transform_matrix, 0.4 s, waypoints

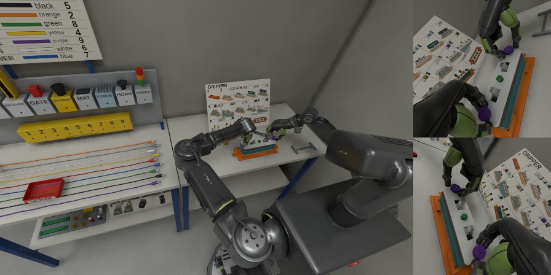R 517 -221 97, -1 -1 -100, 77 64 -1, 26, tips 15 26 124, 23 68 125, 6 67 125, -10 40 66, -22 39 58. L 517 -47 96, 0 2 -100, -76 64 1, 26, tips 15 -26 125, 24 -68 125, 6 -67 125, -10 -40 63, -22 -40 55. Base. Camera -40 387 815, 65 -24 -72, -29 -96 7
right matrix: -0.639 0.769 -0.014 0.517 0.769 0.639 -0.005 -0.221 0.005 -0.014 -1.000 0.097; gripper: 0.026; thumb: 0.015 0.026 0.124; index: 0.023 0.068 0.125; middle: 0.006 0.067 0.125; ring: -0.010 0.040 0.066; little: -0.022 0.039 0.058
left matrix: -0.644 -0.765 0.002 0.517 -0.765 0.644 0.016 -0.047 -0.013 0.009 -1.000 0.096; gripper: 0.026; thumb: 0.015 -0.026 0.125; index: 0.024 -0.068 0.125; middle: 0.006 -0.067 0.125; ring: -0.010 -0.040 0.063; little: -0.022 -0.040 0.055
base: 0.000 0.000 0.000

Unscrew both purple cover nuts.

right matrix: -0.047 0.999 -0.017 0.517 0.999 0.047 -0.003 -0.220 -0.002 -0.017 -1.000 0.097; gripper: 0.023; thumb: 0.015 0.029 0.124; index: 0.023 0.065 0.125; middle: 0.006 0.064 0.125; little: -0.021 0.039 0.059
left matrix: -0.974 -0.227 0.004 0.518 -0.227 0.974 0.007 -0.048 -0.005 0.006 -1.000 0.097; gripper: 0.023; thumb: 0.015 -0.030 0.125; index: 0.024 -0.066 0.125; middle: 0.006 -0.065 0.125; ring: -0.010 -0.040 0.066; little: -0.021 -0.039 0.059
